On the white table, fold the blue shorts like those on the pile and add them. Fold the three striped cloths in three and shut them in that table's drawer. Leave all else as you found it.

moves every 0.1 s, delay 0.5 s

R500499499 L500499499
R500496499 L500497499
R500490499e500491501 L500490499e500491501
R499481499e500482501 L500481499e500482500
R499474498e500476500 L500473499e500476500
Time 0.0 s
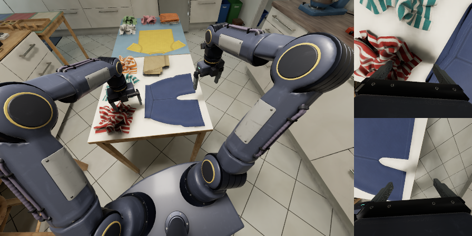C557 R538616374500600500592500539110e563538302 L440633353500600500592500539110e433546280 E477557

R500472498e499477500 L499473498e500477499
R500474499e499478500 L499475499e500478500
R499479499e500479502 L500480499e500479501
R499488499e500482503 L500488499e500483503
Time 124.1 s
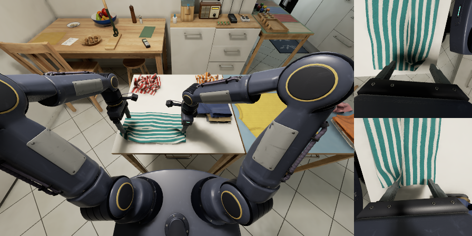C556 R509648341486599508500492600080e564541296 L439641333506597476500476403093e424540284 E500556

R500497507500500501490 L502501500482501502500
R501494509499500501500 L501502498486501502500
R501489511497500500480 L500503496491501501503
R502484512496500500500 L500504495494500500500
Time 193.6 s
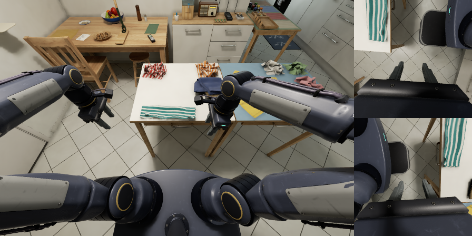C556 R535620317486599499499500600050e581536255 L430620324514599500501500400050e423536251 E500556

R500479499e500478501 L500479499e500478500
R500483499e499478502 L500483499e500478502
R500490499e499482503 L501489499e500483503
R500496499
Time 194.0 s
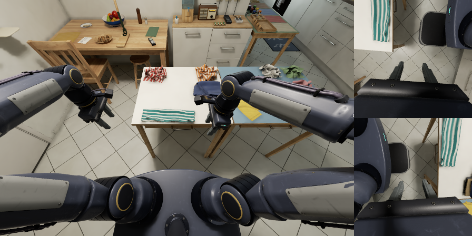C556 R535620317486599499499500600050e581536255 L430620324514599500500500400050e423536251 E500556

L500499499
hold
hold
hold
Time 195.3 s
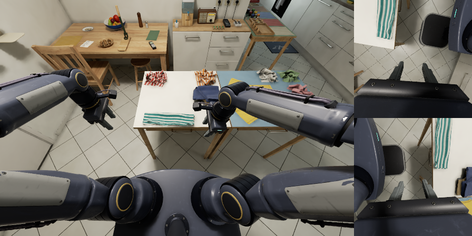C556 R532628320483598509499491600047e581535256 L430624326512599501512499401050e423535254 E500556

R491521506506499502500 L502506503500493501500
R494516505505499502500 L501505501500495501500
R494516504505499502500 L502504502500495501500
R492519503505499502497 L501505503500495501500
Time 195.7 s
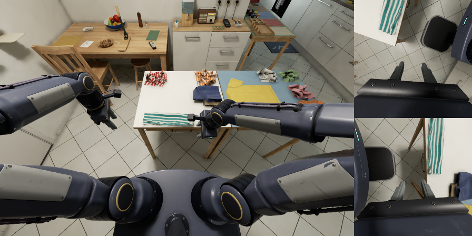C556 R527642325479595525498474597043e577534266 L431628328509600501528499404047e423535257 E500556

R491522505506499502500 L501506504499494501500
R490525510508500502500 L501508504499492501500
R491528513510500502496e410531525 L503510506500490502500
R490532514512499502500e418545532 L504512507500489502500
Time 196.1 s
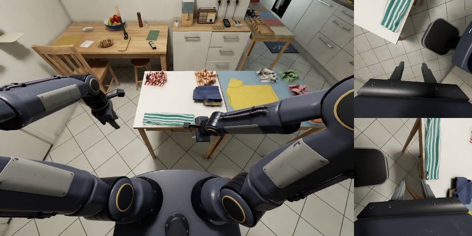C556 R523653329475591534498465594043e567534277 L431632330507600502539499408047e423535261 E500556

R491535514513499503500e427556535 L505513508499488502500
R491534514512499503500e440561532 L504513509499488502500
R493531512512499504497 L505513510499488502497
R495528511512499504500 L505513510500488502500
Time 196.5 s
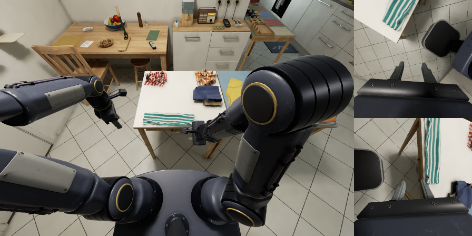C556 R519662331472587540498458591040e536536283 L432634332505600501547498412047e423535264 E500556

R498525510511499503500 L505513511500487502500
R499523509510499502500 L506514514500485501500
R500520509509500501500 L508515516500483500500
R501520509508500500500 L509517520500482500500
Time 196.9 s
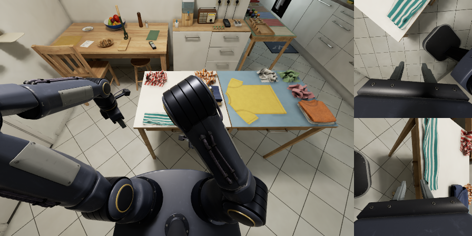C556 R515676337469579553498443582038e506557295 L433640335502600500561499421047e424536271 E500556

R501519509508500500500 L509517522500483500496
R501519508508500500500 L510517525500483500500
R501517508508500500497 L510517526501482500500
R500515508508500500500 L511517526501483500500
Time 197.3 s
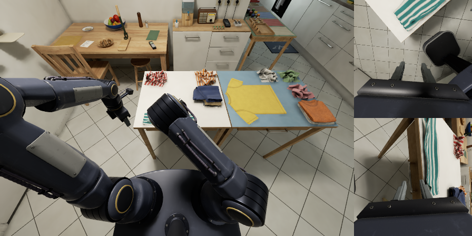C556 R513686342465568564499431573035e495579305 L435646341500600500575500434044e426538280 E500556

R500514508509500500500 L511517525501483500497
R501514507509500500500 L510516524500483500500
R501512506508500501500 L508514521500482500500
R501510506508500500500 L507512518500482500500
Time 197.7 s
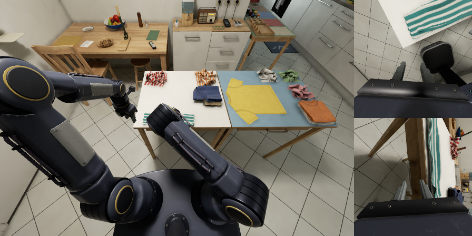C556 R514695346465560572499423564035e491595309 L439653350500600499589500455040e430542292 E500556

R501507504507500500500 L506508513501486500500
R500503501 L504503506501493500500
hold
hold
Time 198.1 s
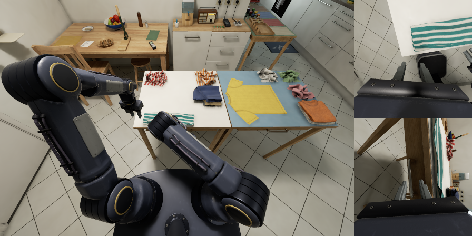C556 R513701349465551579499416554032e489607310 L442661360500600500598500478037e435548304 E500556

hold
R501502504 L500499499
R501505509
R501508513
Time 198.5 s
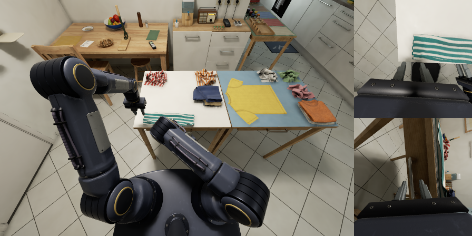C556 R513704351465544583500412547032e489615311 L445665366500600500600500497037e438552309 E500556

R500509514
R500509514
R500509514
R501508513
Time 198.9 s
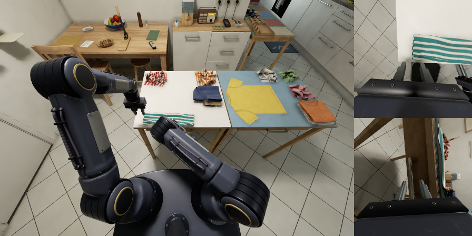C556 R513705352465544583500412547032e490615311 L444665366500600500600500497037e438552309 E500556

R501506510e507502507
R500503506e505500505
R500501502e504499504
Re501500501
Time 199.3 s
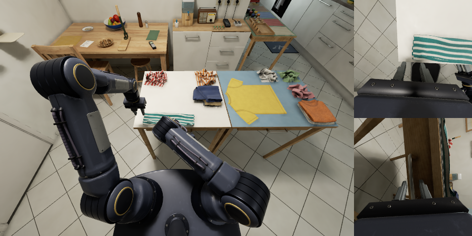C556 R513709358465544583500412547032e491617313 L444665366500600500600500497037e438552309 E500556

hold
R501499499500500500495
hold
R501499499500500500495
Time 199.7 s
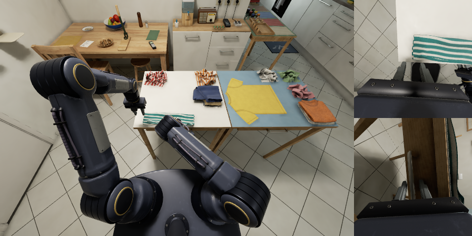C556 R513711362465544583500412547032e494618315 L444665366500600500600500497037e438552309 E500556

R500499499500500500495
hold
R501499499500500500495
hold
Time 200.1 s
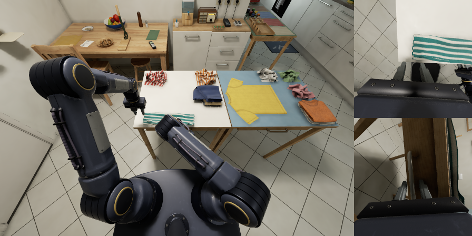C556 R513711362465544583500412547032e494618315 L444664366500600500600500497037e438552309 E500556

R501500499500500500495
hold
R500500499500500500495
hold
R500499500501500500496
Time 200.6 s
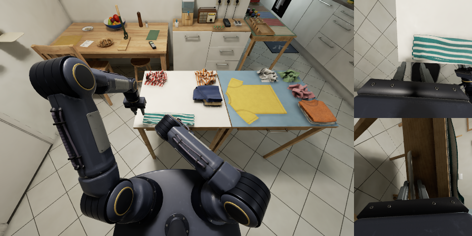C556 R513711362465544583499412547022e494618315 L444664366500600500600500497037e438552309 E500556

hold
R501498500500500501496
hold
hold
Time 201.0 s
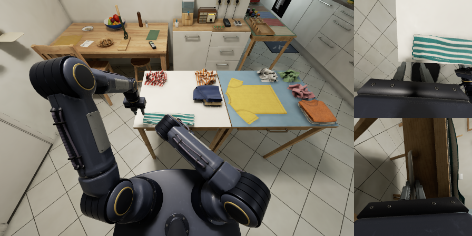C556 R513711362465545582499412547012e494618315 L444664366500600500600500497037e438552309 E500556

R500498497
R500498493499500500500
R500498489498500501500
R500498486497500501500
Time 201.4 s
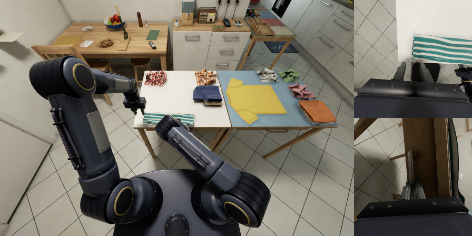C556 R513711362465544583499412547012e494618315 L444664366500600500600500497037e438552309 E500556

R500498484
R500498483498500501500
R500498485498500501500
R500498488497500501500
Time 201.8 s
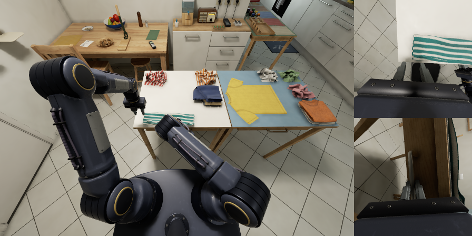C556 R513711361465545582499412548012e494618314 L444664366500600500600500497037e438552309 E500556

hold
R500498495
hold
hold
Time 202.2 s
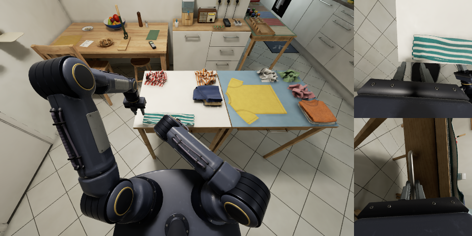C556 R513711356465548581499414551012e493617314 L444664366500600500600500497037e438551309 E500556

R500498492496500501500
R500499486491500501500
R500499481489500501500
R500499478489500501500
R500498476488500501500
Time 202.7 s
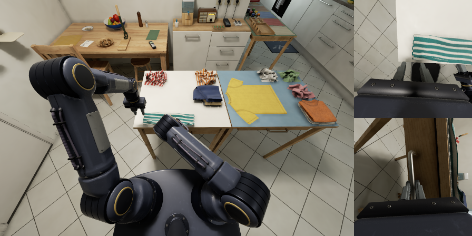C556 R513711354465549580499415553012e493616314 L444664366500600500600500497037e438552309 E500556

R500498476488500501500
R500498476488500501500
R500498476488500501500
R500498477489500501500
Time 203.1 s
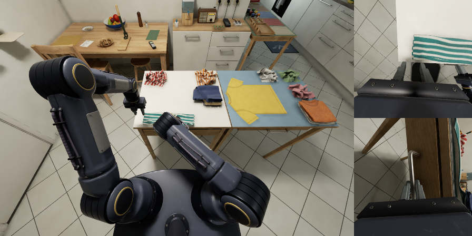C556 R513712350465558574499421562012e493612314 L444664366500600500600500497037e438552309 E500556

R500499477489500501500
R500499477489500501500
R500499477488500501500
R500499477488500501500
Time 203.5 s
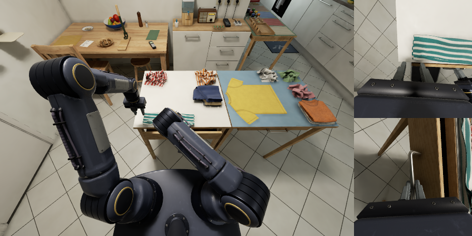C556 R513712342466569563499432574012e493606314 L444664366500600500600500497037e438552309 E500556

R500499478489501501500e507488503
R500499478489501501500e507489503
R500500477488501501500e509488504
R500500477488500501500e512488506
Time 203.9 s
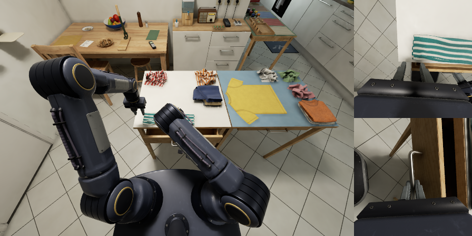C556 R513712334466578552499444583012e495600314 L444664366500600500600500497037e438552309 E500556

R500500478488500501500e514489507
R500500479488501501500e514489507
R500500480488501501500e514490507
R500500481488501501500
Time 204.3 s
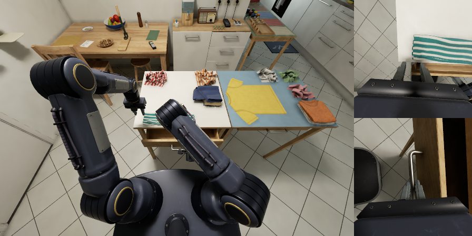C556 R513713326466585540499457590012e497595315 L444665366500600500600500497037e438552309 E500556

R500500482488501501500
R500500483488501501500
R500500485489501501500
R500500490492501501500
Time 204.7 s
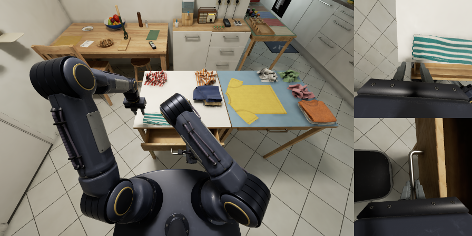C556 R513712319466590527499471596012e501590317 L444664366500600500600500497037e438552309 E500556

hold
R500500496
hold
R500500499500500500500
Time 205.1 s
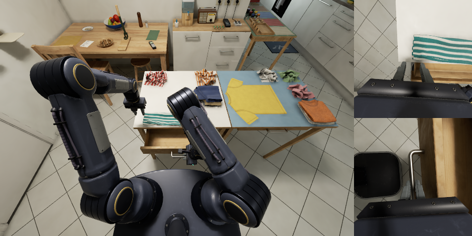C556 R514713314466593513499486599012e507586320 L444665366500600500600500497037e438552309 E500556

hold
hold
hold
R500500499500500500520
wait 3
R501499499
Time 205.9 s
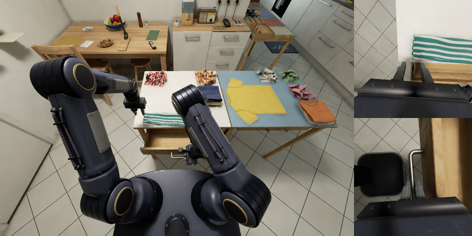C556 R514713313466594509499490600012e511584322 L444664366500600500600500497037e438552309 E500556

hold
hold
hold
R503493497499501501500 L501500500
R506485495 L502501500
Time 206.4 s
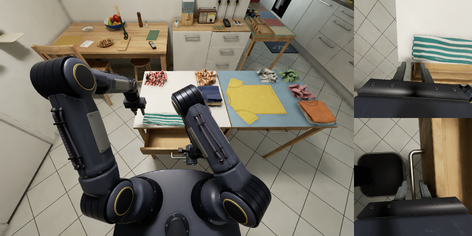C556 R513713313466594509498490600032e511584322 L444665366500600500600500497037e438552309 E500556

R509479494 L502502500
R510475495 L502502500
R511473496 L502502501500500501500
R510473497 L503502501
R510473497 L503503501
R509475498500501499500e519470486 L502503501500499500500
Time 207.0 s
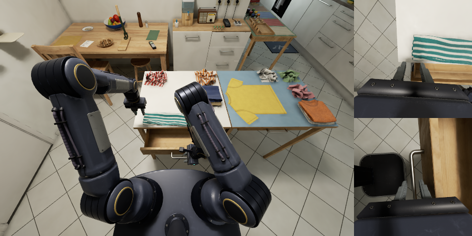C556 R515709311465593508500491600032e513581322 L445665367500600500600500497037e438552310 E500556

R508478501498506496500e516470482 L502503501
R507479504496512493503e520468478 L503503502
R507480509495515492500e532468480 L503504502
R508481512495515492505 L504505503
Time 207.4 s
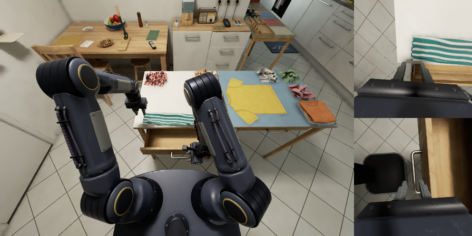C556 R519698310465593508499491600032e520570319 L445666367499600500600501497037e439553311 E500556

R508481518495515491500 L505505503
R508481522495515490503 L505504504
R509483525496515490500 L505504503
R508485523495516491500 L504504503
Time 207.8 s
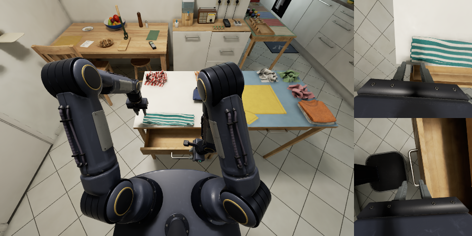C556 R522689311472596508510495599032e528557311 L446668368500600500600500498037e440554312 E500556

R504490521495515491500 L504504503
R503493521495515492500 L503504502
R501497521496516495500 L504504501
R500498522498518498500 L503503501
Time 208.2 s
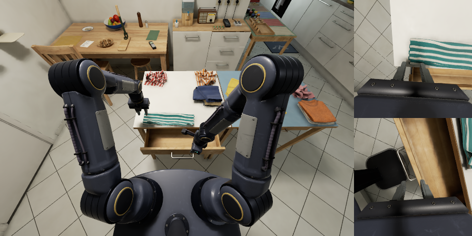C556 R525681320486599506531499595038e552549308 L448670370500600500600500498037e441556314 E500556

R499500524500519499500 L504502501
R499500526501519500500 L503503501
R498500528501519500500 L503503501
R498500528500519500500 L503503501
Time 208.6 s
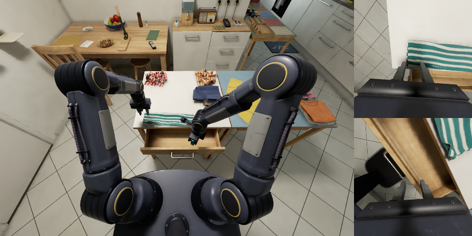C556 R527677329498600501550500586038e562550309 L449672371500600500600500498037e442558316 E500556

R497499528500519500500 L503503501
R497499529500519500500 L503503501
R497499530501519500500 L503502500
R497500529501519500500 L503502500500500500503
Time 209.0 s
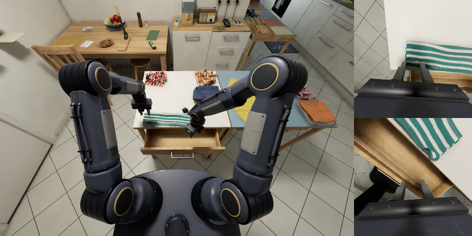C556 R527677340500600500572500570038e561553312 L451674372500600500600500498037e443559317 E500556

R497499527500519500500 L502502500
R497499525500518500500 L502502500
R497499524501519500500 L502502500
R498500522501519500500 L502501500
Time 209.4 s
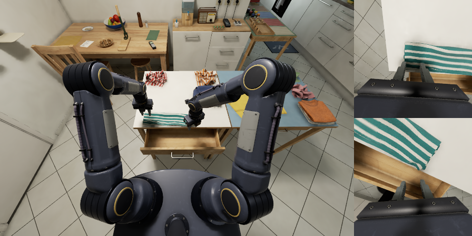C556 R525677352500600500588500548038e559556315 L452675373500600500600500498037e444560318 E500556

R498500519500519500500 L502501500
R498499516500518500500 L502501500
R499499509501511500500
hold
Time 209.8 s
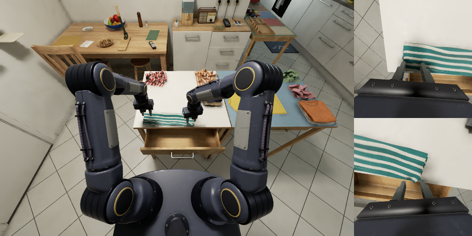C556 R524677363500600500597500523038e555560319 L453676373500600500600500498040e444561319 E500556

hold
R500499499500500500500
hold
hold
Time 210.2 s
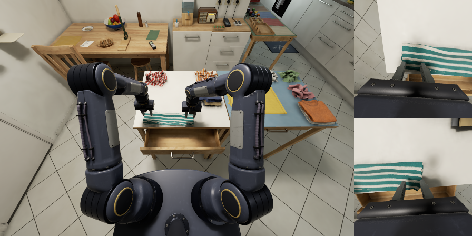C556 R523677370500600500600500497038e552563322 L453677373500600500600500498040e445562320 E500556

R500504499 L500504499
R500509499500499500500 L499509499
R500514499 L498514499500501500500
R500515498 L498516498
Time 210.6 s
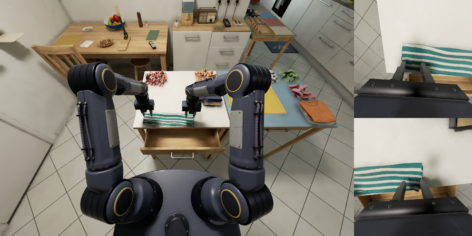C556 R523677371500600501600500496038e551564322 L453677373500600500600500498040e445562320 E500556

R500514498500499501500 L498515498
R500512498 L498512498
R500507499 L499507499
L500502499
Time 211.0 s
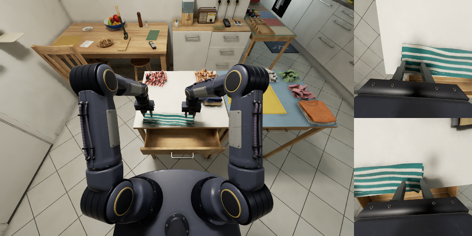C556 R523680371500600501600500497038e551565323 L453680374500600500600500498040e445563321 E500556

L500499499500500499500
hold
L500499499
hold
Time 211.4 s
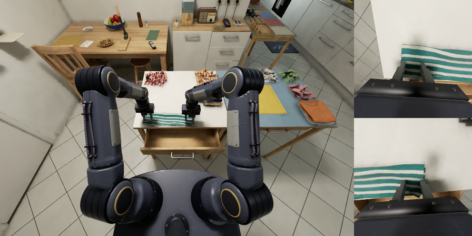C556 R523686370499600500600501498038e550568325 L452686373500600500600500497040e445566323 E500556

hold
hold
hold
R500499499
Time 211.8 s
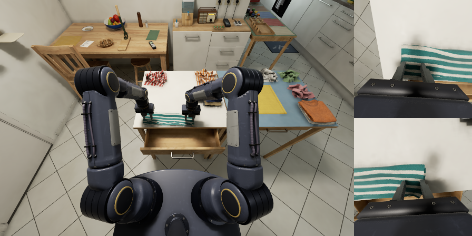C556 R523686370499600500600501498038e550569325 L452686373501600500600499497040e444567323 E500556

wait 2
R500500500 L500500499
R500502500 L500502499
R500504499 L500504499
R500504499 L500504499
R500504499 L500504499
R500504499 L500504499
R501504499 L501505499
R501504499 L501504499
R500499499 L500499499
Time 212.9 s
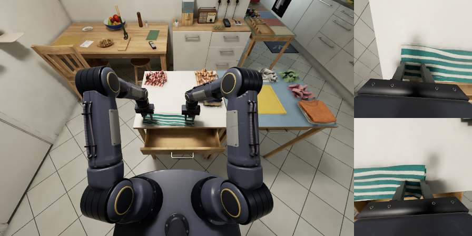C556 R523687371499600500600501498038e550569326 L452687373500600500600500497040e444567324 E500556

hold
hold
hold
hold
